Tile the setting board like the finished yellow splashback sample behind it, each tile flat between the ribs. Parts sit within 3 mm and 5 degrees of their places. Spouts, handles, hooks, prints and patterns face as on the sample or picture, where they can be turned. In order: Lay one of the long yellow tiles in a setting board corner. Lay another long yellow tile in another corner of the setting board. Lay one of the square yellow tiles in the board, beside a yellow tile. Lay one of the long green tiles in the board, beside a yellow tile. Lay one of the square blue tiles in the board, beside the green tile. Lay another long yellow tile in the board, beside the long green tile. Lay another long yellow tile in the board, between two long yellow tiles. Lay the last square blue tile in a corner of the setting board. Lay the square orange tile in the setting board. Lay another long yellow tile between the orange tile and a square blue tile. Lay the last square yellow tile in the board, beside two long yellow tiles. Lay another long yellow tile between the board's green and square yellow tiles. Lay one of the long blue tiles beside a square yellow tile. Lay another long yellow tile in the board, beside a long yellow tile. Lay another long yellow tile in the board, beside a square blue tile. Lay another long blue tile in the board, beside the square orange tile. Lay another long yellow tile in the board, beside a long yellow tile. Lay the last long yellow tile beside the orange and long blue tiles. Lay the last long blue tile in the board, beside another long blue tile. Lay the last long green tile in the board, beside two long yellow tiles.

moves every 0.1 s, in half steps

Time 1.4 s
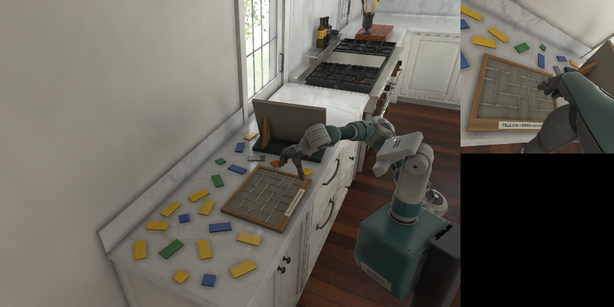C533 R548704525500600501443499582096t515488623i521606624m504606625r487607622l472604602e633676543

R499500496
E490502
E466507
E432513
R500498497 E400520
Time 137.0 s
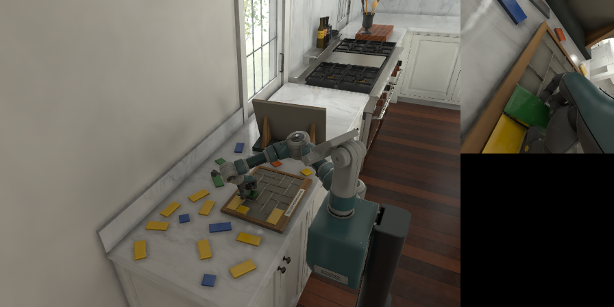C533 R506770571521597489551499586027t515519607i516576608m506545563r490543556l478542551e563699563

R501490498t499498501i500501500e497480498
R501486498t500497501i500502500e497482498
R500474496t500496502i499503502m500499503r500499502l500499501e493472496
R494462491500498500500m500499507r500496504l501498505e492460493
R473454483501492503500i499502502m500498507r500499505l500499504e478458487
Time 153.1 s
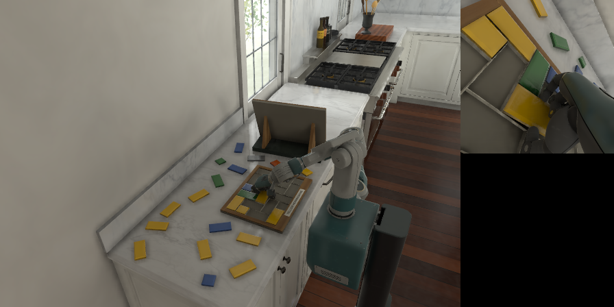C533 R526771567513597521414500550025t516519607i516575607m506545563r490542556l478542551e618698564

hold
Rt501511497i502489497r500501499
Rt500504499i500496499r500501500
R502496497t500499500i500501500r500499500
R502494497t499499500r500499500
R499494497t499498501i500502500
R499492497t500497501i500502500
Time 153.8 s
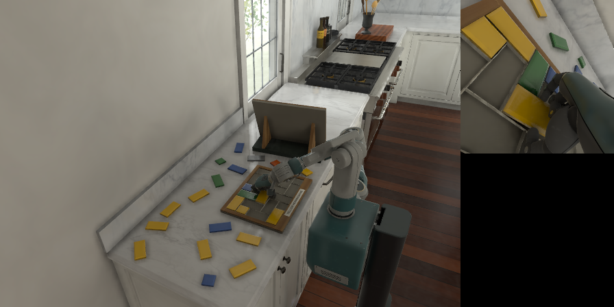C533 R526770567513597521414500550028t515518607i516577608m506545563r490542556l478542551e618698564

R499488497t500496503i499504503m500500502r500500502l500499501
R500476496t500497502m500499506r500499504l500500503
R496462491500498500500r500499503l500499504
R481456474499492502500m500500506r500499506l501497504
R462458454496486502500m500500506l501498504
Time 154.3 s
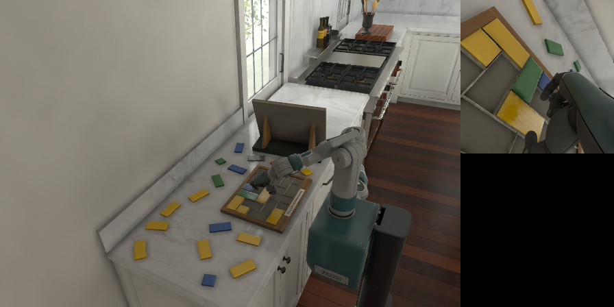C533 R524763565512597521412500548034t515513610i515581611m506544569r490540561l478540555e618697564

R443470435495480501500r500500504l501499503
R432486426493476503500r500500502
R427496421493476503500m500500501r500500502l500500502
R429498420493476503500
R429498420492474502500e418480504
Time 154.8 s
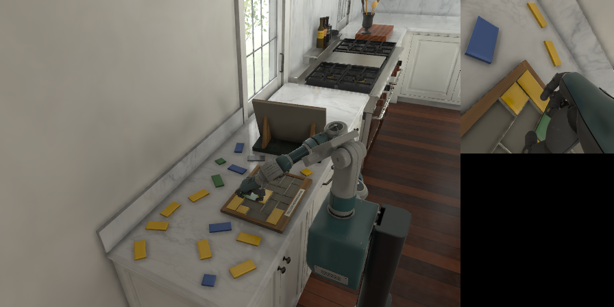C533 R506759547506598517404501529034t515513610i515581611m506544574r490540566l478539559e599692567

R429498420491476504500e418480500
R428498419492476505500e416484496
R429500420492476502500
R428498422492474502500
R428498422492474502500
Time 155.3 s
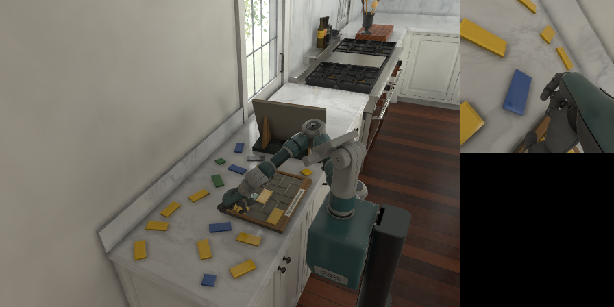C533 R487759526501599511400501507034t515513610i515581611m506544574r490540566l478539559e576688566

R429498420492476502500
R429498420493476500500e418496474
R428498419493476500500e416492465
R428498422493476500500
R436506428493478500500
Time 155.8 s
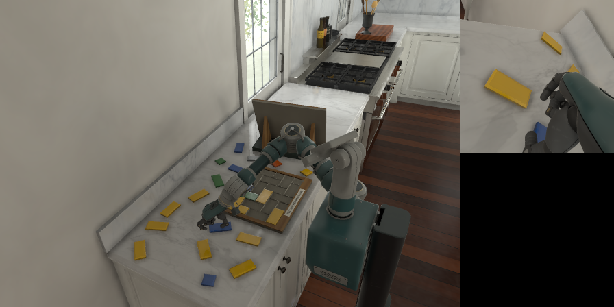C533 R467759505500600504401501484034t515513610i515581611m506544574r490540566l478539560e553687558

R446512439493480500500
R465524458495486501500
R481530477497494501500
R495522490
R499506497
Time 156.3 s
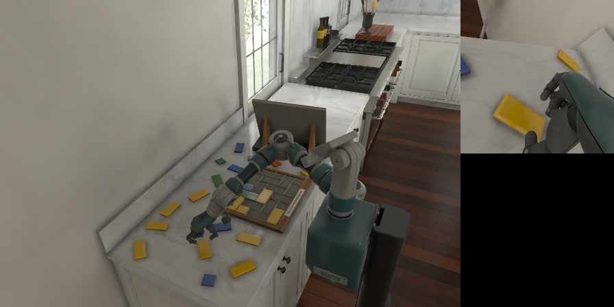C533 R458765495500600500404500474034t515513610i515581611m506544574r490540566l478539560e543691552

hold
hold
R499526497
R498550496500504500500
R498554496
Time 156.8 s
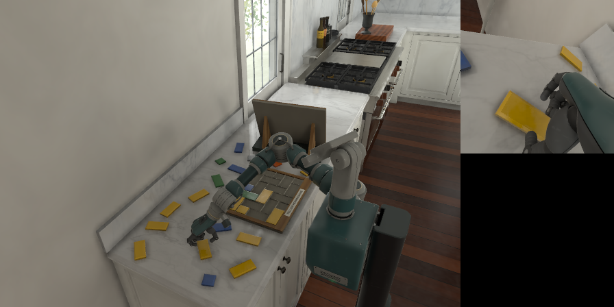C533 R458770495500600500403500475034t515513610i515581611m506544574r490540566l478539560e542695552

R498542496502504501500
R499528497
R502516497
hold
Ri500499500
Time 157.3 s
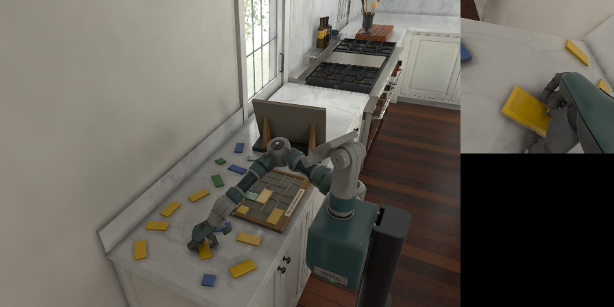C533 R458776495500600500403500477034t515514609i515581610m506544574r490540566l478539560e541699551

hold
Rt500499500
Rt501502497i501497497
Rt501505497i501495497
Rt501505498i501495498
Rt501505500i501495500
Rt500501500i500499500
Rt500506499i501495499m500500499r500500499l501500499
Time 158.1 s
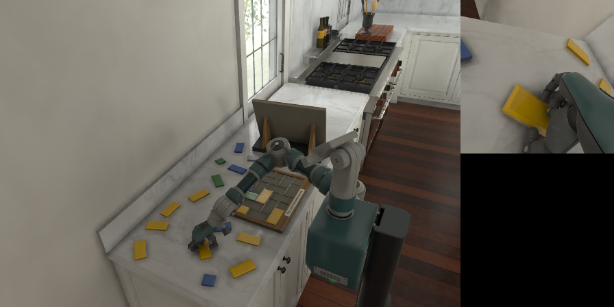C533 R458777495500600500403500476027t516518607i516576608m506544574r490540566l478539560e541699551

Rt500511497i501489496m500500497r500500497l501500497
Rt501515496i502486495
R499496497m500500497r500500497l501500497
R499482497i502485495m500500497r500500497
R501462498t501514496m500500497r500500497l500500498
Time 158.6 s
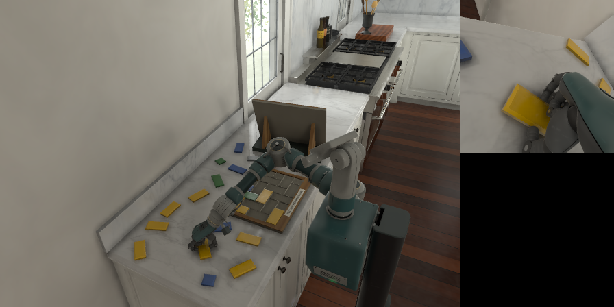C533 R458776495500600501403500476025t516519607i516575607m506544570r490540562l479539556e541698551

R509438501500502500500m500500497r500500497l500500498
R518426509502504501500
R543434526503512502500m500500497r500501497l500501498e543452521
R565452544506520501500e564464534
R579472555509522501500m500500497l500501498e573482537
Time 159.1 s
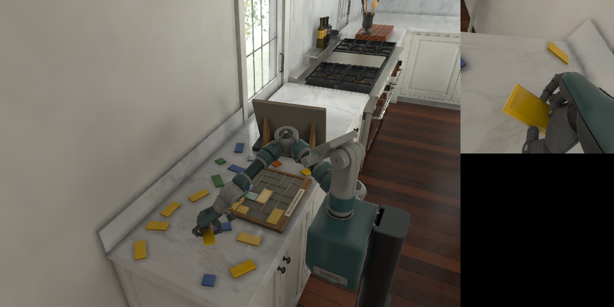C533 R466760501499600503401499485025t516519607i516575607m506544565r491541558l479540553e551688557

R583490560510524499500m500501498r499501499e578494538
R585500561508526498500e577498530
R583502560508526498500
R585502561508526498500m500501499r500501499l500501499
R585500561508526498500
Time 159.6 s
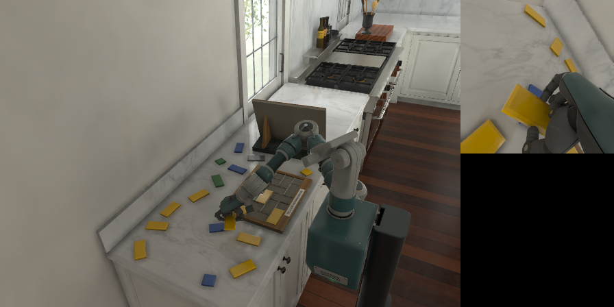C533 R488759518500599510400499508026t516519607i516575607m506545563r490542557l478541551e573688565

R585502561508526498500
R585502561509524496500
R584500562509524496500
R582500561509526496500e593512500
R583500560508526495500e595516494
